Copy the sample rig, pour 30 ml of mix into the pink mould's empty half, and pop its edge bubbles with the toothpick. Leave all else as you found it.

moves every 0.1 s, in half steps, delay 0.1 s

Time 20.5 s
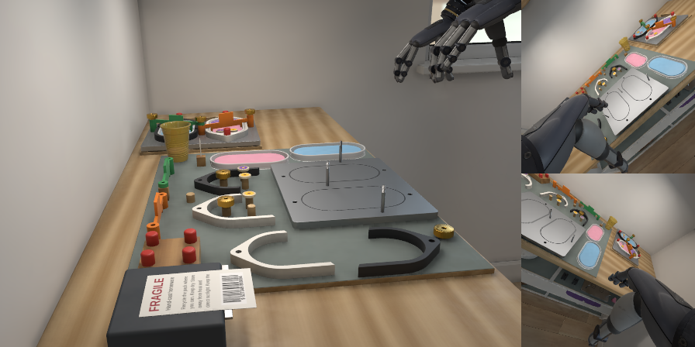C519 R596547553500600500400500504096t515488623i521606624m504606625r487607622l472604602e665503620 L586532462500600500600500496096t515512623i521394624m504394625r487393622l472396602e625503383

hold
B504500501
B514500505
B528500511
B541501517
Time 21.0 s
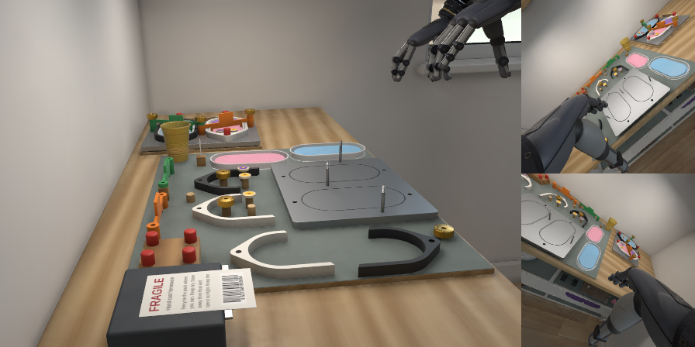C519 R592546552499600500400499503096t515488623i521606624m504606625r487607622l472604602e662503620 L584531461499600500600501497096t515512623i521394624m504394625r487393622l472396602e623503383

B551501520
B558501522
B562501522
B562501524
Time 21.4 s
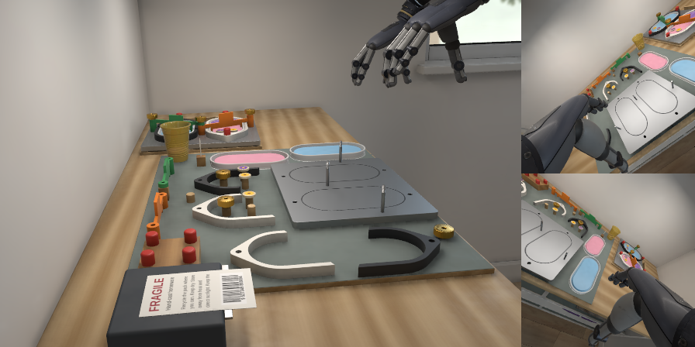C519 R565547545500600500400500497096t515488623i521606624m504606625r487607622l472604602e634503618 L562532454500600500600500503096t515512623i521394624m504394625r487393622l472396602e608503379

L502500499 B557501522
B550501520
B540501515
L506496500 B528500510
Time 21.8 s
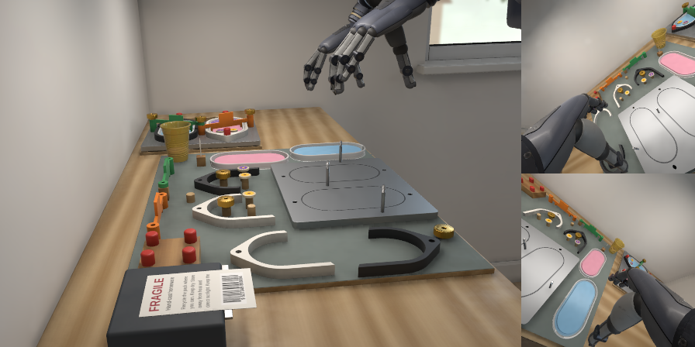C519 R537547537500600500400500490096t515488623i521606624m504606625r487607622l472604602e601503613 L540532445500600500600500510096t515512623i521394624m504394625r487393622l472396602e591503373

B513500504
hold
hold
hold
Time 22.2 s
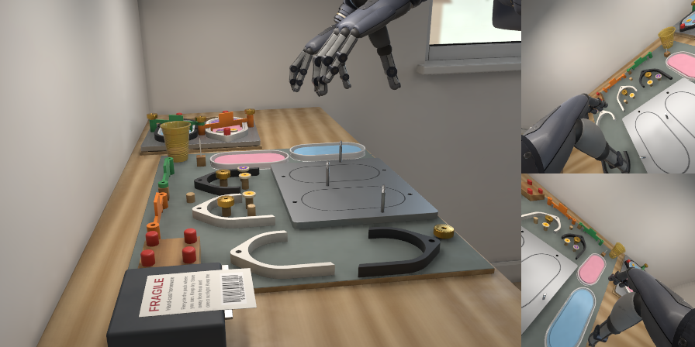C519 R532547535500600500401500489096t515488623i521606624m504606625r487607622l472604602e591503611 L536532443500600500599500511096t515512623i521394624m504394625r487393622l472396602e586503371

hold
hold
hold
hold
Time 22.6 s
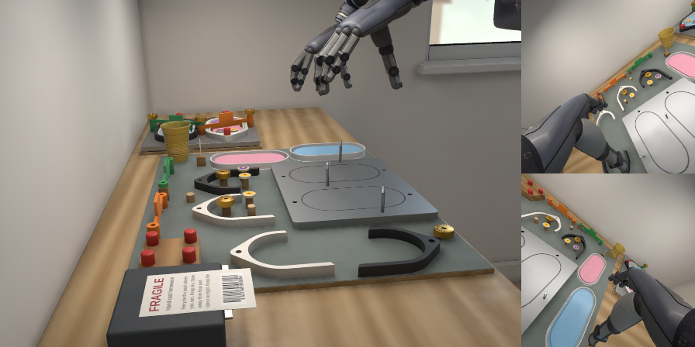C519 R532547535500600500401500489096t515488623i521606624m504606625r487607622l472604602e591503611 L536532443500600500599500511096t515512623i521394624m504394625r487393622l472396602e586503371

hold
hold
Re498504501 Le497504500
hold
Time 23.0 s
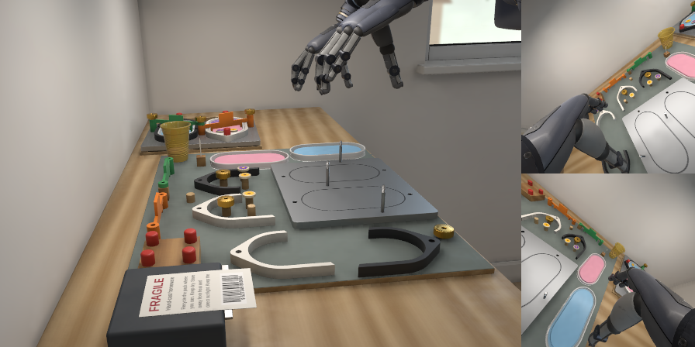C519 R532547535500600500401500489096t515488623i521606624m504606625r487607622l472604602e591503611 L536532443500600500599500511096t515512623i521394624m504394625r487393622l472396602e586503371

R500498500e496514501 L500498500e493510501
Re494518500 Le491514502
Re493522501 Le490518504
Re493522501 L500496500e487518503
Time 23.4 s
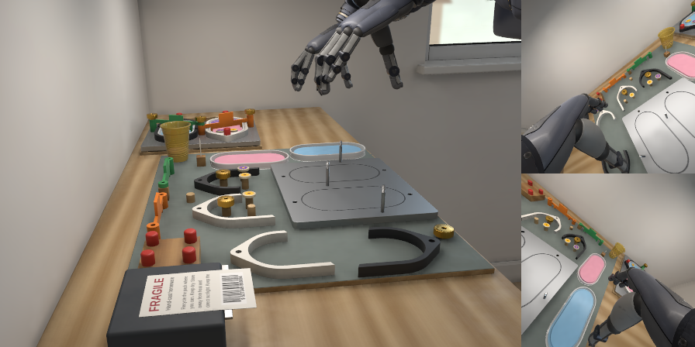C519 R532547535500600500401500489096t515488623i521606624m504606625r487607622l472604602e590505611 L536532443500600500599500511096t515512623i521394624m504394625r487393622l472396602e585505371

R500498500e490526501 L500498500e485520505
Re490528501 Le485520505
Re489530499 Le485520505
Re489530499 Le484522506
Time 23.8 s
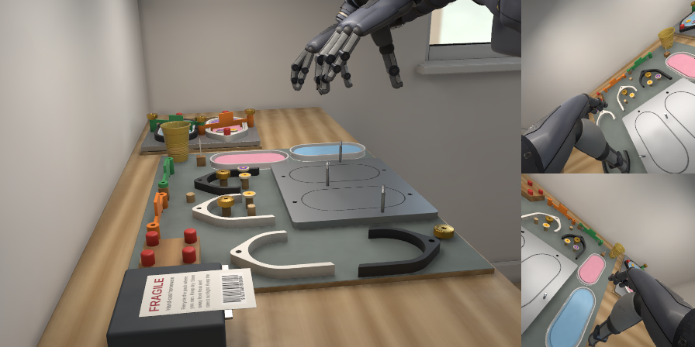C519 R532547535500600500401500489096t515488623i521606624m504606625r487607622l472604602e588511611 L536532443500600500599500511096t515512623i521394624m504394625r487393622l472396602e582510372

Re487532498 Le484522506
R500500500e486532496 Le485522507
Re486532496 Le485522507
Re486530496 Le487520506
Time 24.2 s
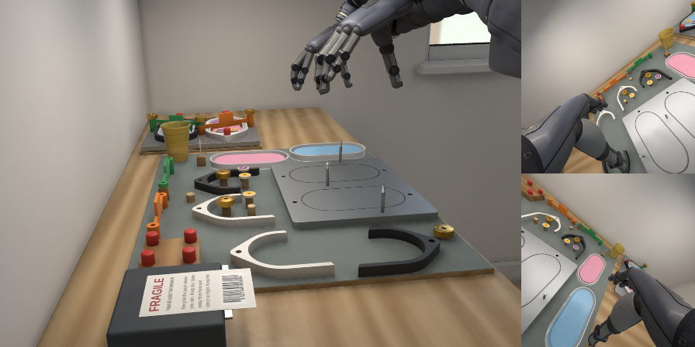C519 R532547535500600500401500489096t515488623i521606624m504606625r487607622l472604602e586517611 L536532443500600500599500511096t515512623i521394624m504394625r487393622l472396602e579515373

Re486528496 L500500500e487516506
Re488524495 Le490516506
Re489522496 Le491514505
R500502500e492518497 Le493510504
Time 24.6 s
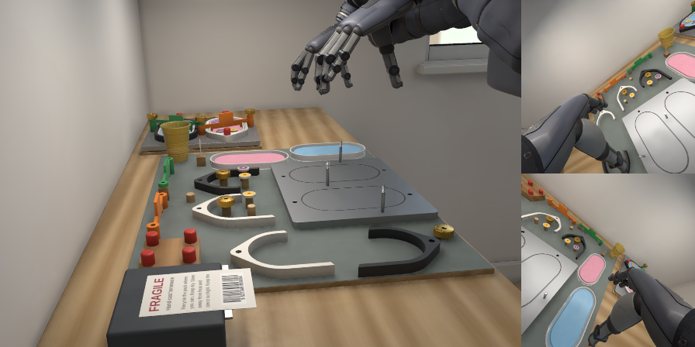C519 R532547535500600500401500489096t515488623i521606624m504606625r487607622l472604602e583524610 L536532443500600500599500511096t515512623i521394624m504394625r487393622l472396602e576519375

Re493516498 Le494508502
L500502500
hold
hold
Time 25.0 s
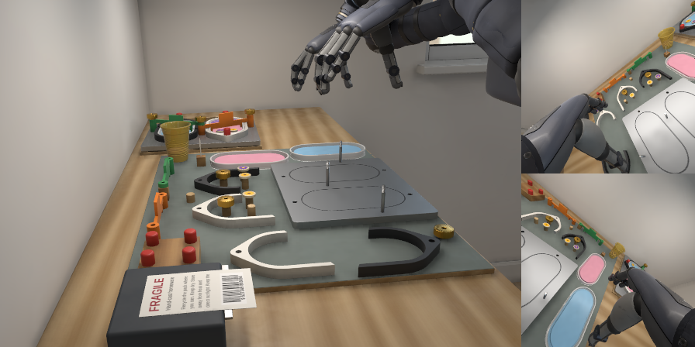C519 R532547535500600500401500489096t515488623i521606624m504606625r487607622l472604602e581527610 L536532443500600500599500511096t515512623i521394624m504394625r487393622l472396602e575520375

hold
hold
R500502500502498499500
R503504500503492497500
R504506499506482492500
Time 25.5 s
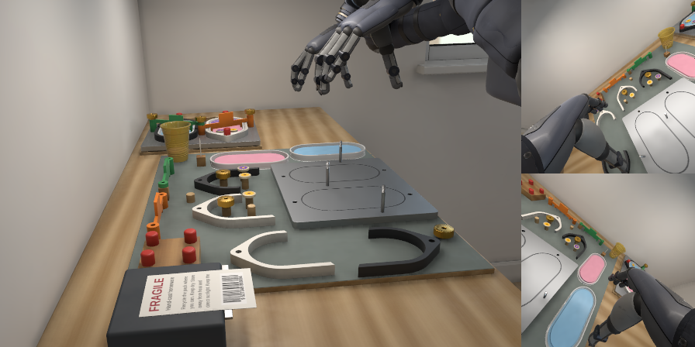C519 R532547535501600501401501488096t515488623i521606624m504606625r487607622l472604602e581526609 L536532443500600500599500511096t515512623i521394624m504394625r487393622l472396602e575520375

R507510499509474489500
R509512498511466488500e500484506
R511512498511458485500e502474511
R513510500510450484500e504474510
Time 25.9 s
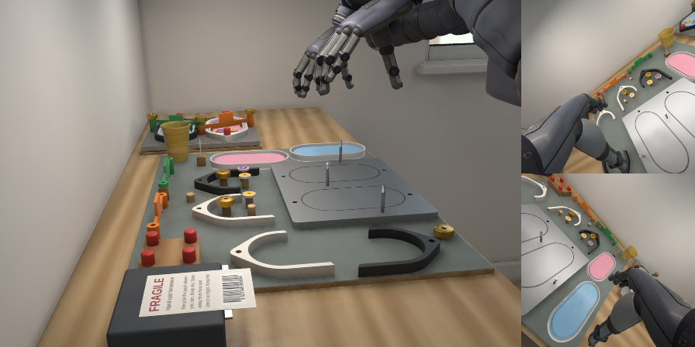C519 R534550535508599509406510467096t515488623i521606624m504606625r487607622l472604602e581525610 L536532443500600500599500511096t515512623i521394624m504394625r487393622l472396602e575520375

R513508500507446483500e504478507
R511504501504444486500e506474510
R508500501498442489500e508474509
R504496499493442492500e509480508
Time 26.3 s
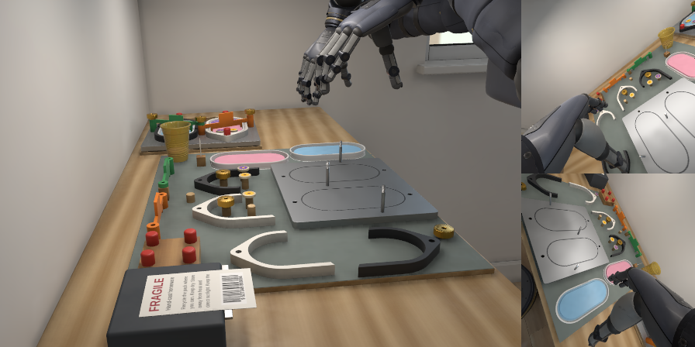C519 R537551535513597518429522434096t515488623i521606624m504606625r487607622l472604602e582519612 L536532443500600500599500511096t515512623i521394624m504394625r487393622l472396602e575521375

R502492499489446496500e511478509
R499490498486450499500e511478509
R496486498483456502500e508478506
R490484498481462506500e508478506
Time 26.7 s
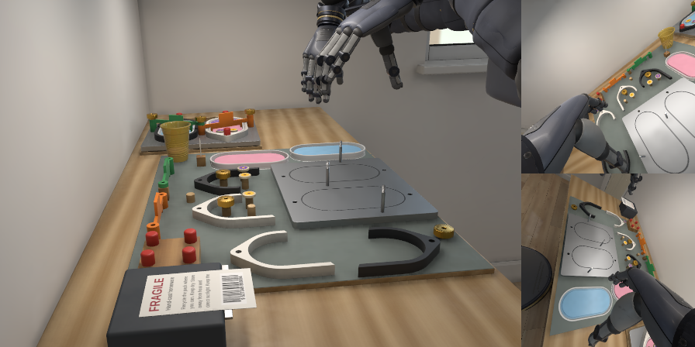C519 R537549534509599514461517410096t515488623i521606624m504606625r487607622l472604602e584515614 L536532443500600500599500511096t515512623i521394624m504394625r487393622l472396602e575521375

R489484499482470507500e512486508
R489484499485476507500e507488505
R492488499488482508500e505488503
R494490500491488505500
